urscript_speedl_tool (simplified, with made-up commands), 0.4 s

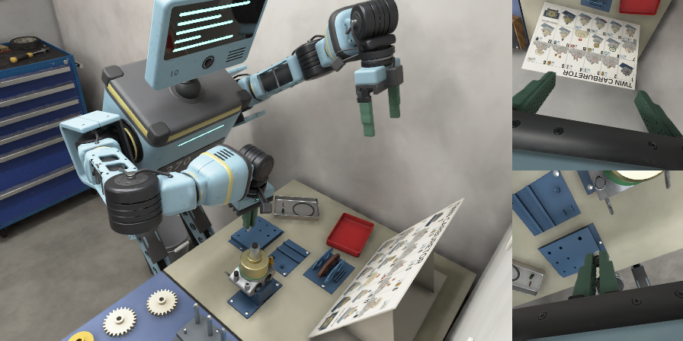R 3 699 756, -5 100 7, -80 0 -59, 7. L 283 361 719, 24 95 -22, 67 0 74, 110. Base. Camera 833, 2 57 82, 100 -3 0

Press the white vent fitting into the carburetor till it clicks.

right: speedl(in_tool([0.118, 0.136, -0.117, 0.07, -0.01, 0.71]), a=5)
right: rq_move(255)
left: speedl(in_tool([0.000, 0.000, 0.000, 0.00, 0.00, 0.00]), a=5)
left: rq_move(0)
set_base([0.000, 0.000, 0.000])
